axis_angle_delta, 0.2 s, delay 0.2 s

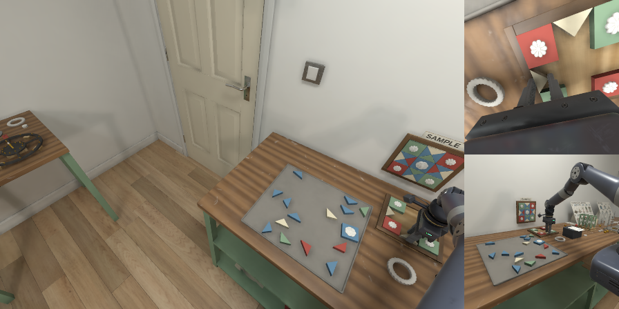R 683 -78 31, 0 0 -100, 100 2 0, 27. Base. Camera 5 206 771, 55 46 -70, 65 -76 0

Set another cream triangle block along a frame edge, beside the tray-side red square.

position: -0.3 0.0 -0.3; gripper: 2.2
base: 0.0 0.0 0.0
